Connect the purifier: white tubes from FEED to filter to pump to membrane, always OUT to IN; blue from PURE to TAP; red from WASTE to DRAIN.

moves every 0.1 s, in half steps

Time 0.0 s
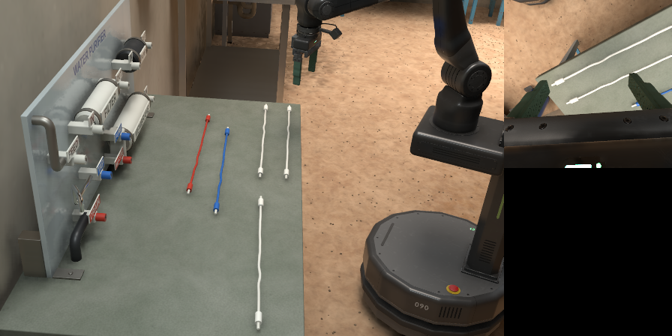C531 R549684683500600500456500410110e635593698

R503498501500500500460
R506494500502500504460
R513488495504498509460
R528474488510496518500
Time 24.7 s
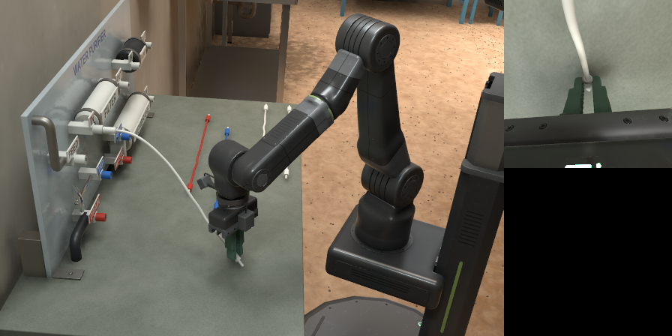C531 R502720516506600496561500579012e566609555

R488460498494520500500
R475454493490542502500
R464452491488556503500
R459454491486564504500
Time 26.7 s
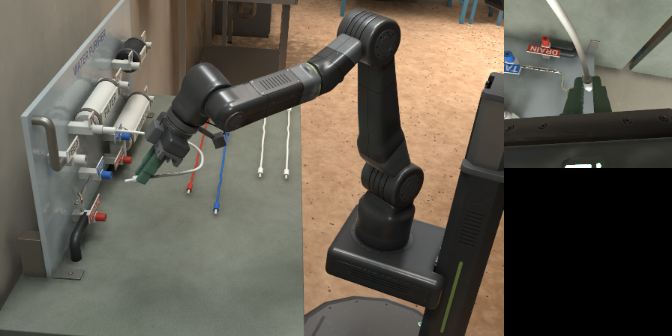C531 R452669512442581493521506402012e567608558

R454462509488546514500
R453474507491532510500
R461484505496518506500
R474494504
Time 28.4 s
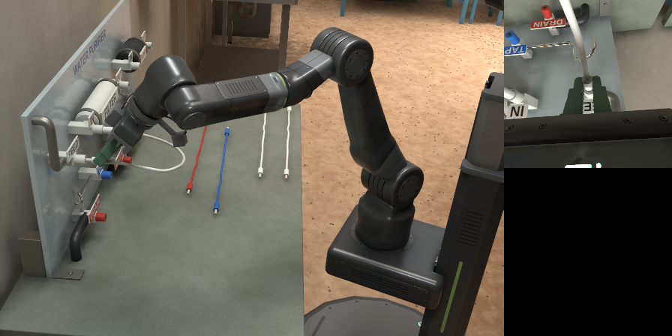C531 R433662514437577504493500400012e553616551

hold
R496498502
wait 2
R492498501
R486498502
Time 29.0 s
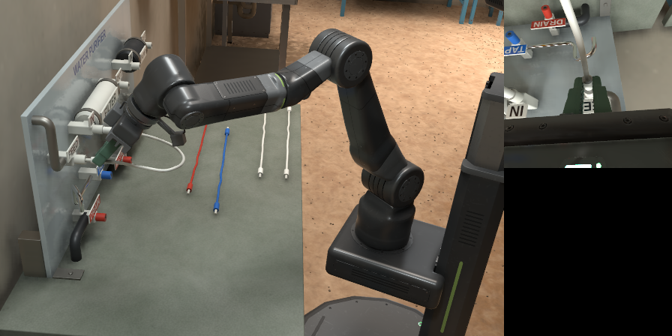C531 R432662514437578505493500400012e552617551

R482500503500500504500
R479500502
R479500502500498506500
R475500502499498509500
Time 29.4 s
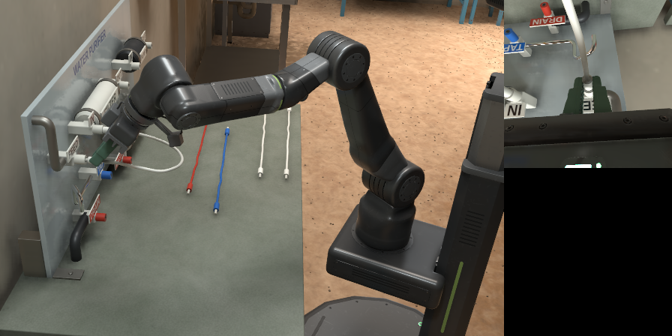C531 R431662514437577505493501400012e551618550

R471500503
R467500503499498509500
hold
hold
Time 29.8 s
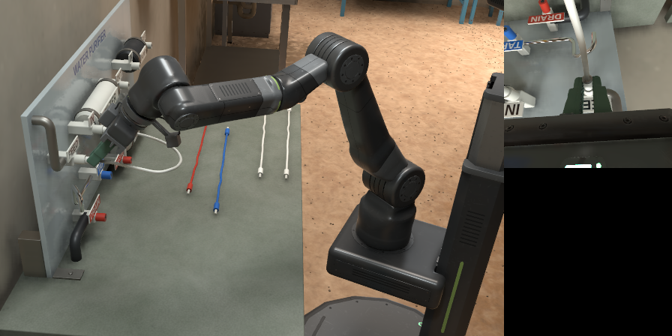C531 R430662514436577505493501400012e550619550

hold
R484500502499500507500
R490498502499500503500
R496498502
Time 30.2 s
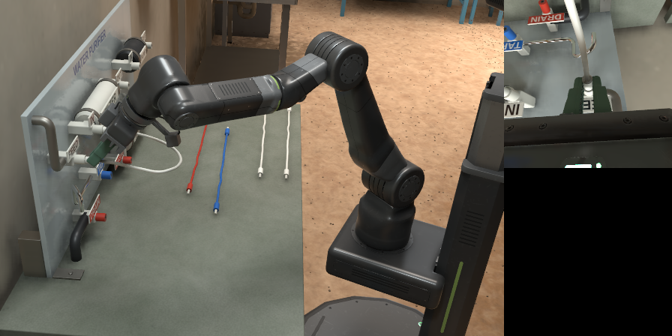C531 R430662514437577505493501400012e550618550

R501498502498500501500
R503498503
R505498502
R505498502500500500500
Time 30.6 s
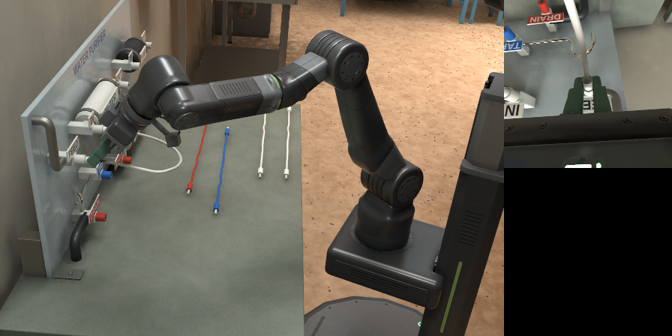C531 R430662514436577504493500400012e551618550

hold
hold
R503498503500500500518
hold
R503498501
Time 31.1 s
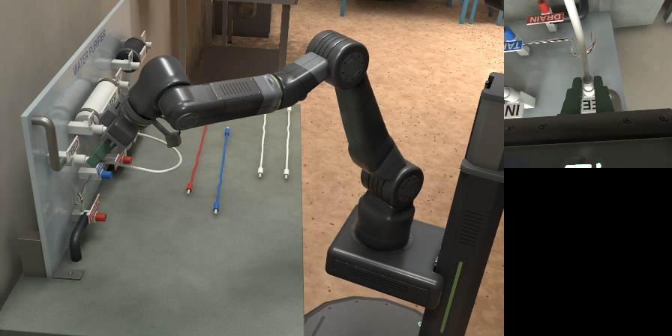C531 R430662514436577504493500400026e551618550

hold
R503498501
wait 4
R512488502
R523474503500498500500
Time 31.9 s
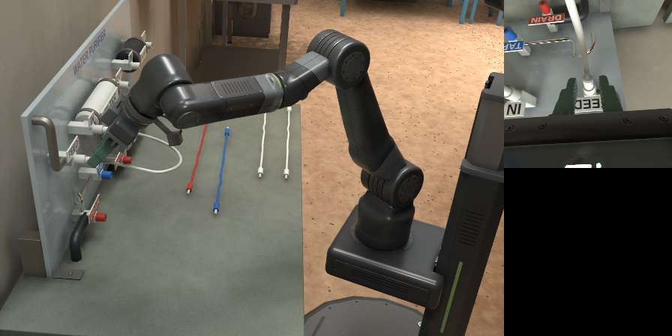C531 R431661514436577504494500400030e551617551

R541458515500490500500
R556454535499482498500
R566464564499470498500
R570480584499460498500
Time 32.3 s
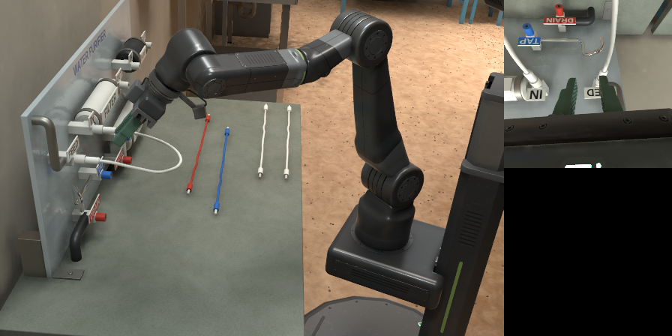C531 R443653524437577493511500401030e563609560

R571498592497458497500
R570512590497458497500
R571526587498460496500
R572536585500464496500
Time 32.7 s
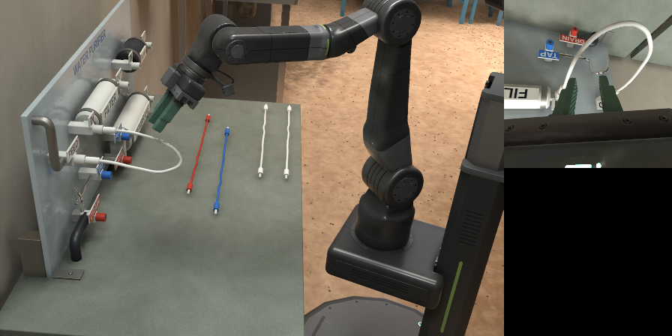C531 R459657543444578473541497409030e580602576

R571544583501466497500
R571550581499466498500
R571554581498466496500
R570558579500468496500
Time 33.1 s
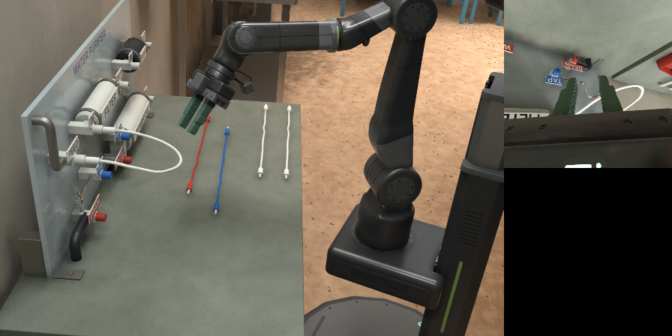C531 R474668561454578459562496422030e591600582

R571560577501468497500
R571562577500468500500
R570564579500466500500
R569564582501466497500
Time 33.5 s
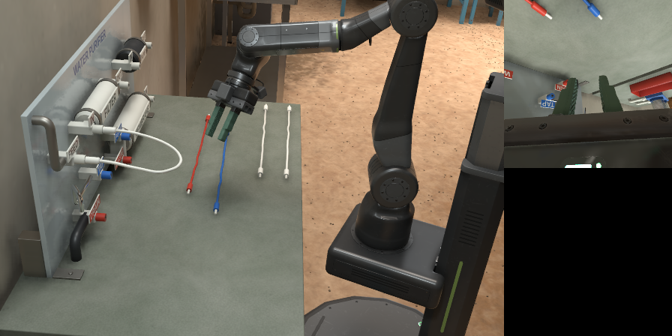C531 R489682578465578449579495439030e593600584

R569562582502466499500
R569562582501464502500
R568560584501462502500
R565558588501460502500
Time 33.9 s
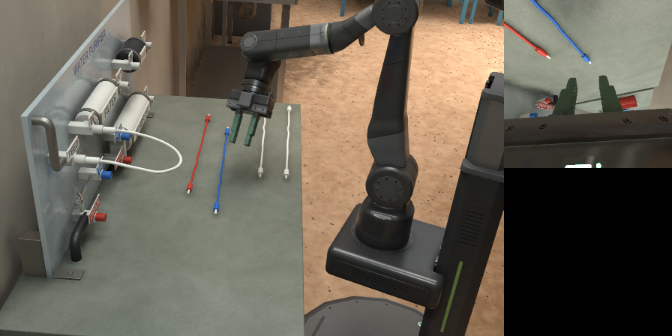C531 R504695596479578441593497462030e587601589

R565558588501458502500
R561554585501460502500
R552548573499464503500
R541540557499472503500
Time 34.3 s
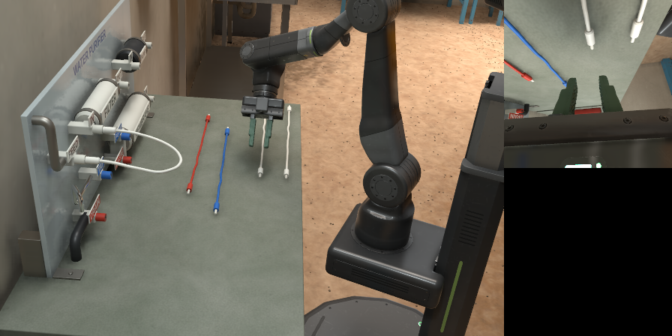C531 R516706613493576435599499489030e576604599

R523534534501482502500
R510526513
R503514501
R500504500
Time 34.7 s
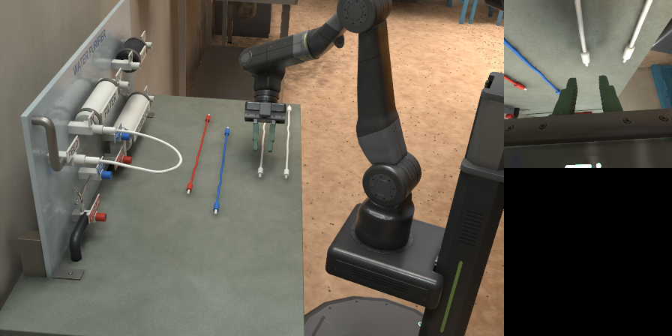C531 R518710616496576435600500494030e571605603

hold
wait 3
R501498497
hold
hold
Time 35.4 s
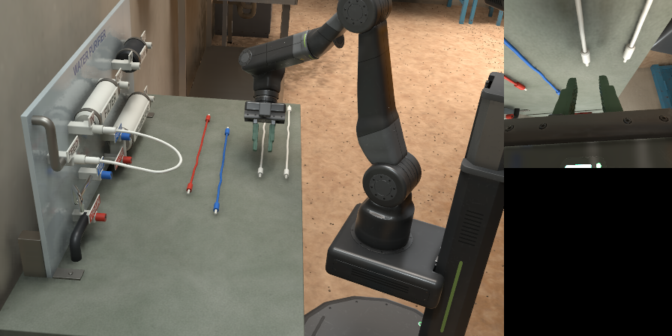C531 R518710615496576436600500494030e571605603

hold
R499516483
R496534469
R497548473500498500500
R499552487
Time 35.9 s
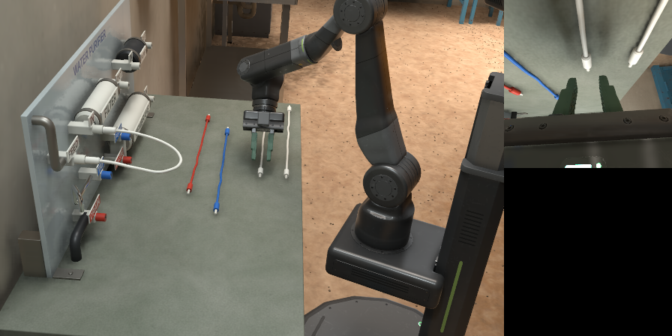C531 R517717611497577436600500495030e568606603

R500542496
R502528499
R502516499
R502508499
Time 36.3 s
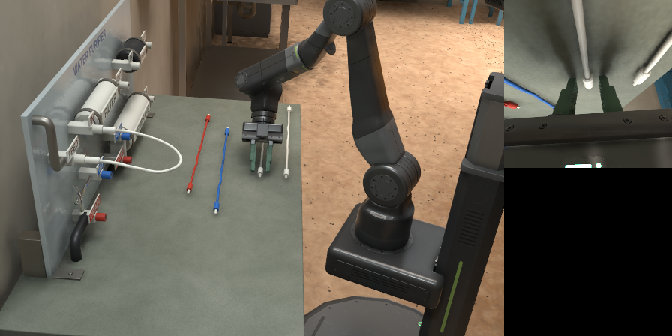C531 R517724611497576436600500495030e564609606

hold
hold
R502500499500500500470
hold
hold
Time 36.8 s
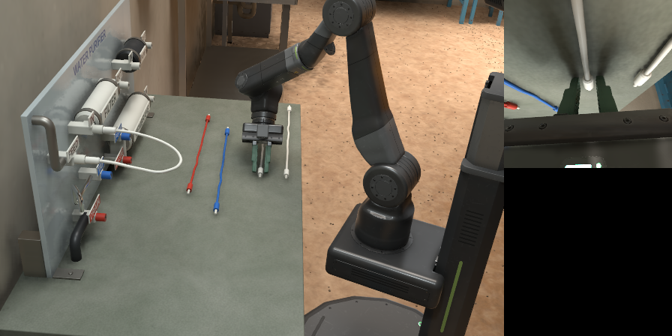C531 R517724611497576436600500495013e563609606

hold
hold
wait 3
R502486499
R497472499500504500500
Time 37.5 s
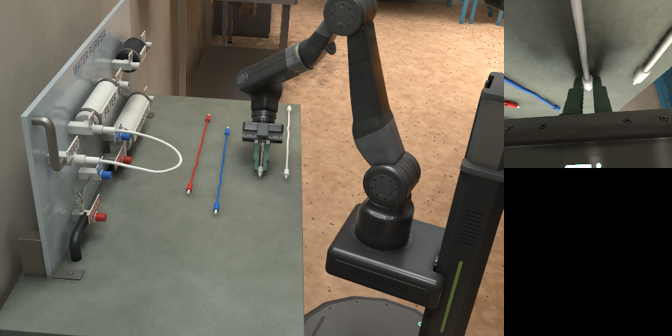C531 R517722611497576436600500495012e564608606

R481452495503516501500
R462438492504532498500
R446430490504546498500
R433430489503554497500
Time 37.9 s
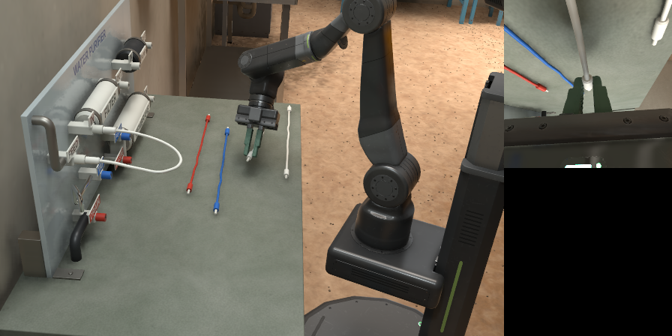C531 R508709609481578441595499468012e573604599

R424432489505554496500
R420436490505554496500
R418440491503554497500
R419442493503554497500
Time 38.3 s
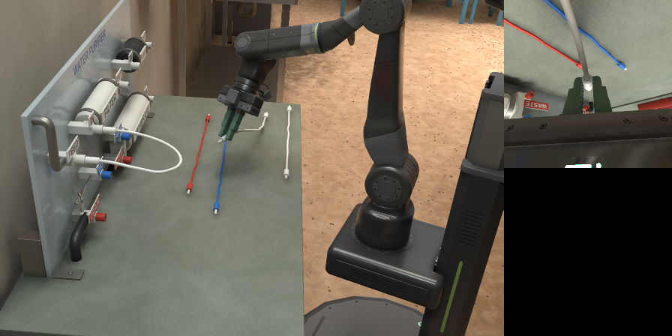C531 R490696607463581455575497433012e581602592

R419440493502552499500
R419440493502552499500
R422438494501552502500
R424436495500550504500
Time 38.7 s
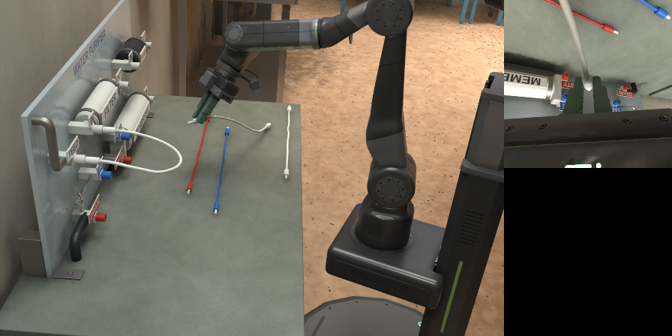C531 R472683606449581473544498410012e583601588

R429434497500550506500
R431436496500550506500
R434438497499548509500
R435442499499544509500
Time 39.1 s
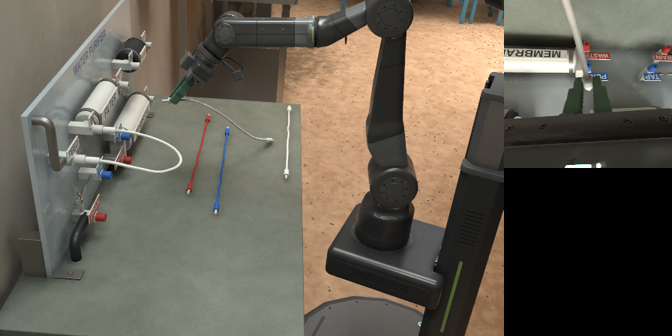C531 R457669605439579494509499400012e581601586

R437454500500534506500
R444468500502524504500
R458484503502512504500
R473494503
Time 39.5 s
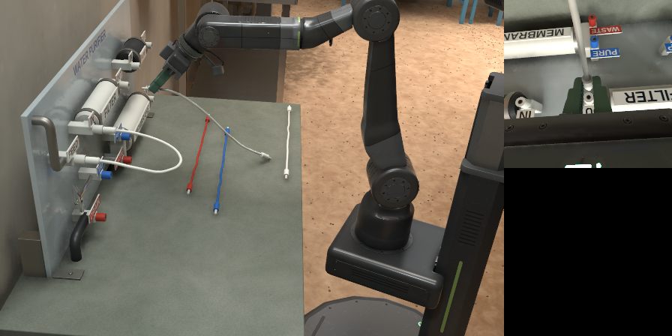C531 R446663605436577504495501400012e573603584

R488498503
hold
hold
hold
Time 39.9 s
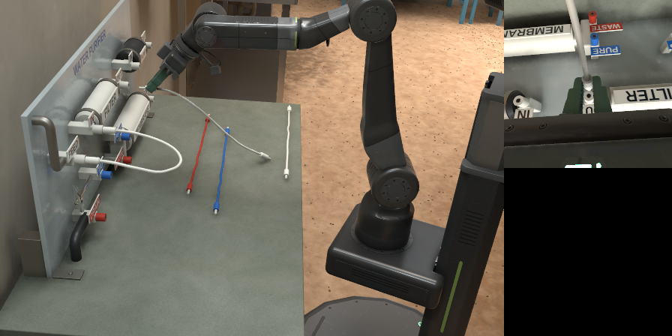C531 R445663605436577504495500400012e572604585

hold
hold
R504498500
hold
hold
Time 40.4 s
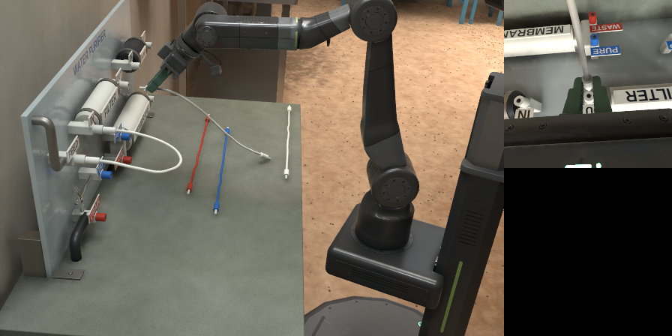C531 R445663606436577504495500400012e572603585

hold
R489496505500502500500
R476492506
R474494504
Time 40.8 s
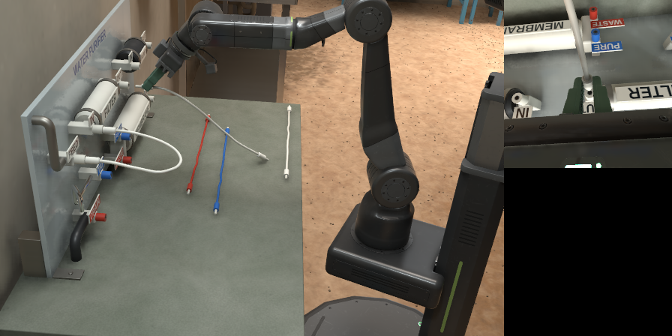C531 R442662606436577504494500400012e570604585

R477498503
R484498502
R487498501
R492498501
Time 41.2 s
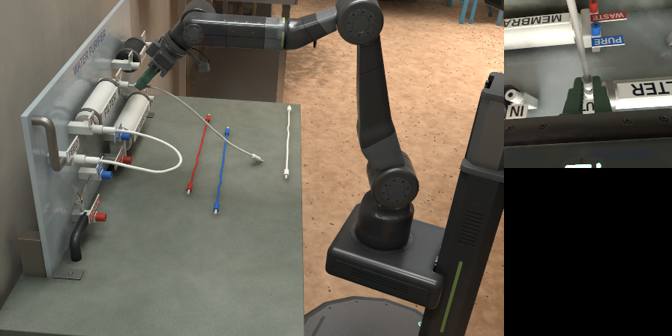C531 R438662606436577504494500400012e565606585

R494498500
hold
R498498501
hold
hold
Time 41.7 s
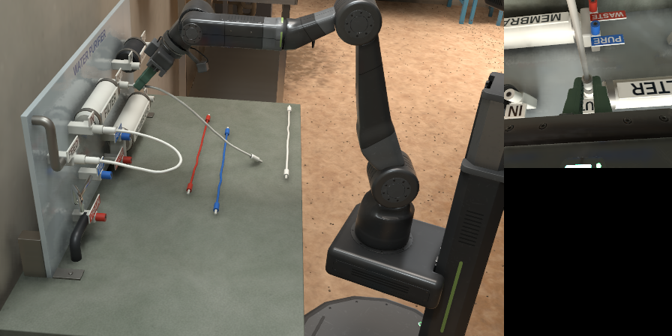C531 R437662606437577504494500400012e564606585

R493498503
R488498503
R484498502500500504500
R479500502
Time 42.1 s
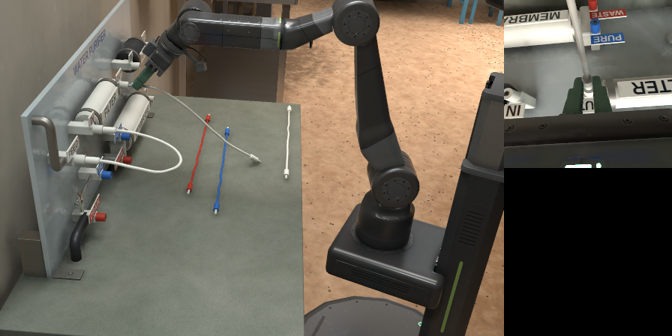C531 R436662607436577504494500400012e563606585

R479500502500502506500
R477500503501502508500
R473500503
R469500504500500511500
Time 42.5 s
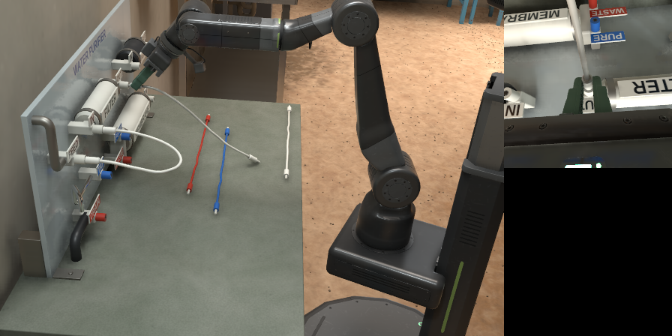C531 R435662607436577504494500400012e562607585

R469500504
hold
hold
hold
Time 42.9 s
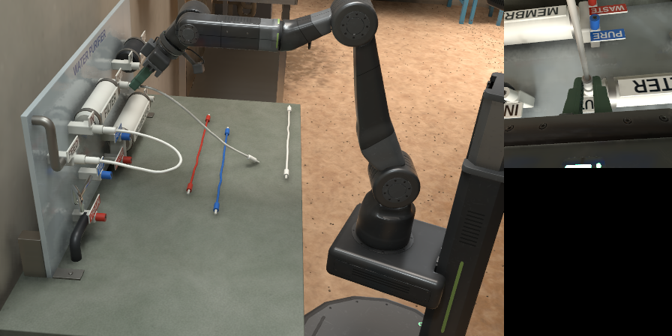C531 R434662607435576504494500400012e561607585

R484500502502500504500
R490498502501500502500
R498498501500502500500
R503498501
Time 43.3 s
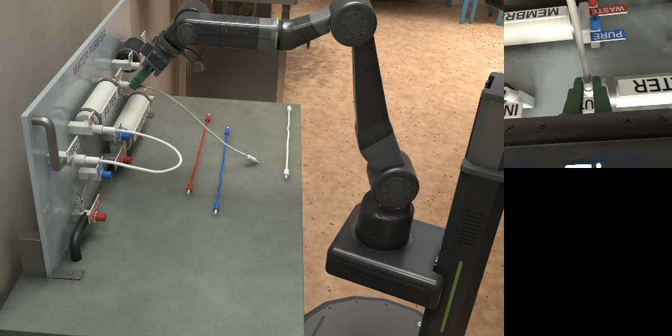C531 R434662607436577504494500400012e562607585

R505498502500500500500
R507498501
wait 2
R505498502502500499518
R503498501
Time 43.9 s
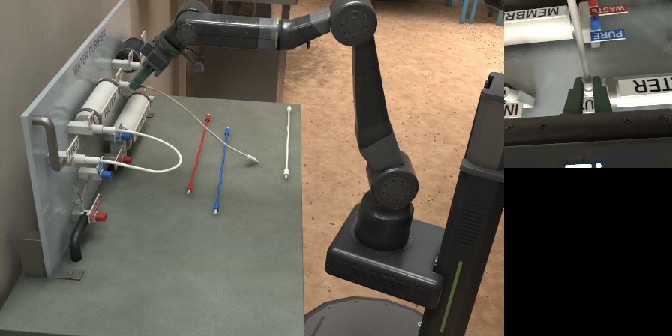C531 R434662607436576504494500400012e562607585

hold
hold
hold
hold
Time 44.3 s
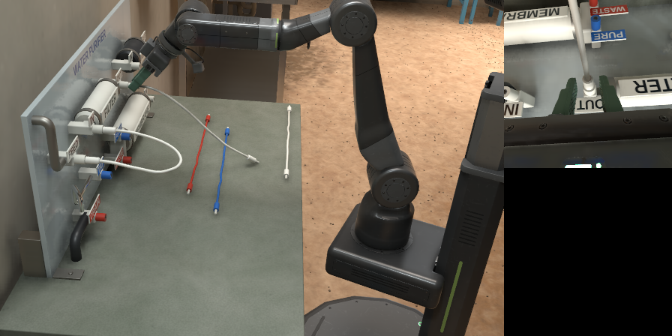C531 R434662607436577504494501400030e562607585

hold
hold
R513488499
R524474501498502501500
R547462509497514497500
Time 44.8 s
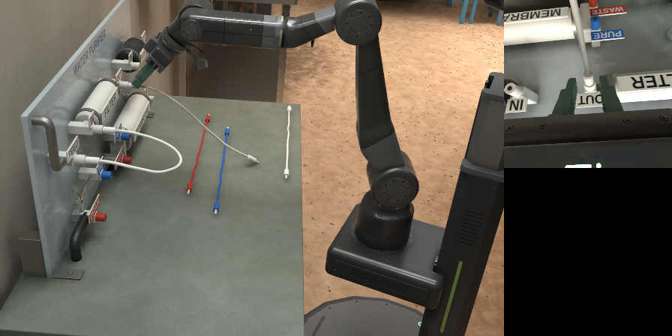C531 R438659607436577505492500400030e565606585

R564460519493528494500
R572478528490546491500
R578504537486560488500
R579528539484566487500
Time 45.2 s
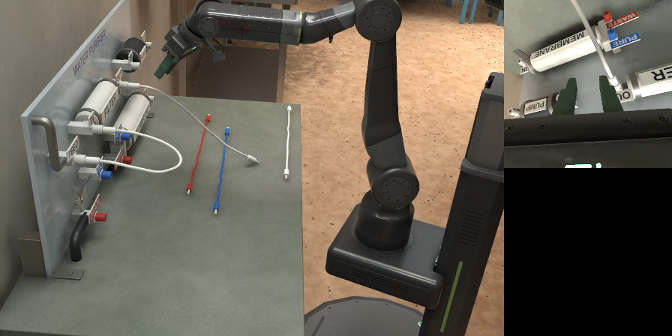C531 R454657613446582520456493410030e574603584

R580542536482566488500
R580554531482566488500
R581560527482566488500
R582564524481566491500
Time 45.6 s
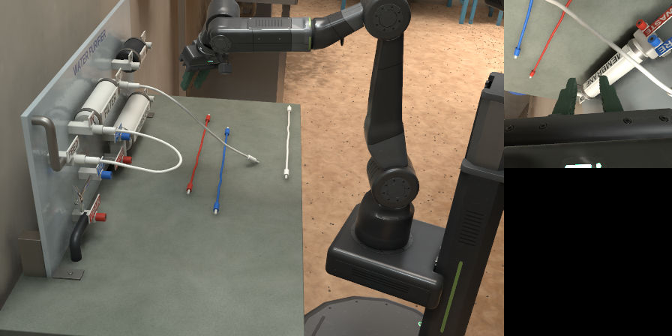C531 R471669620466589530418488444030e579602584

R581566523479568491500
R582568520480568493500
R579568517482568494500
R578564515482568494500
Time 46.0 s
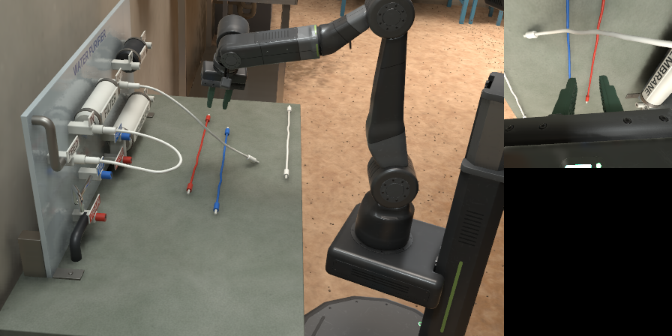C531 R488684624486595528401487493030e582601585

R577560513482570494500
R576558511483572496500
R574556510485572495500
R570554507485570495500
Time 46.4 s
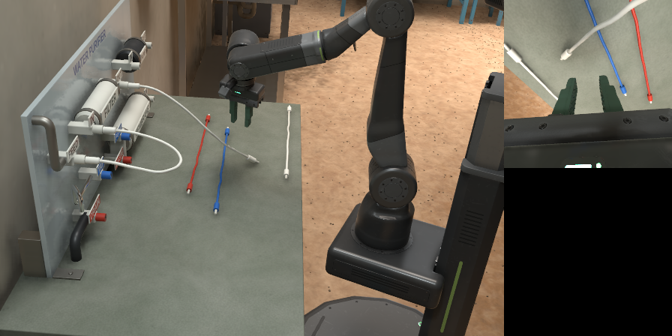C531 R504697627502598519411493546030e582601586

R562550504486568497500
R553542502487558499500
R539536501488546498500
R518530497495528498500
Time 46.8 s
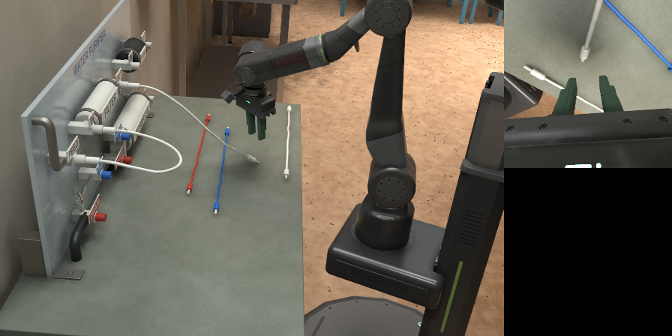C531 R515706627509599508437500577030e582601588

R502524495497512499500
R498512494
hold
hold
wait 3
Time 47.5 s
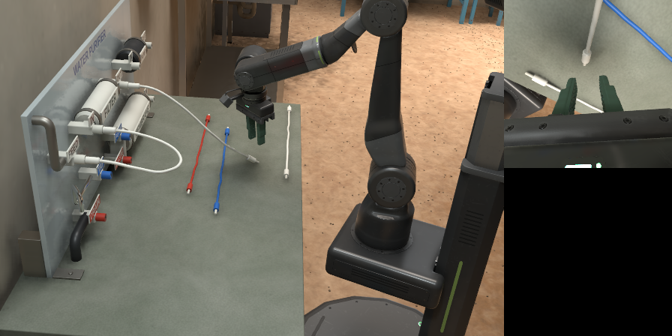C531 R514708626509599507439500579030e580602589

R499500498
hold
hold
hold
R504512500499516503500
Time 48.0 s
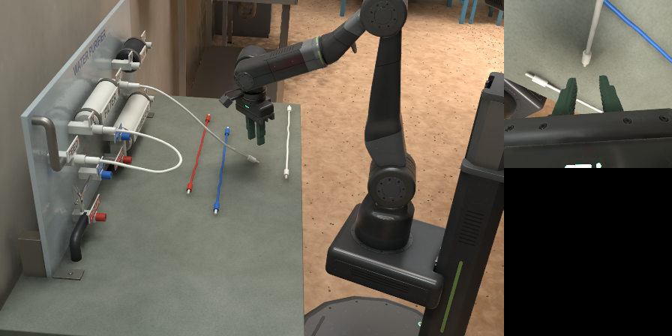C531 R514708626509599507439500579030e580602589

R508526499498530505500
R505532496496530506500
R500532494498524505500
R492532492500516504500
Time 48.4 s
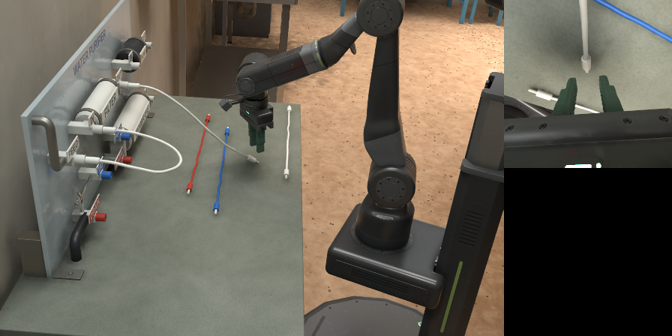C531 R514715625507600503456500590030e578602589

R488530492
R486524493498502501500
R486518493
R491512495
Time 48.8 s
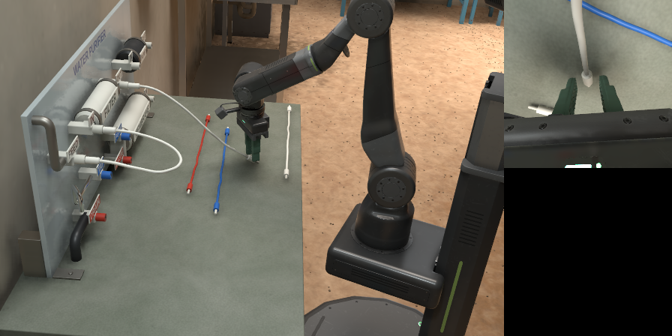C531 R511720624506600502459500591030e572604590

R497506497
hold
hold
R500498500501500502470
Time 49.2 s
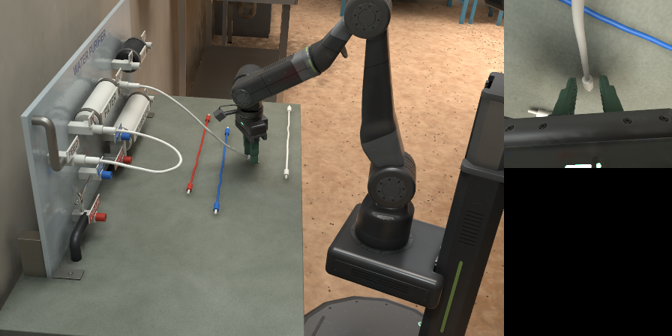C531 R511721623506600503459500591030e571604590

hold
hold
hold
hold
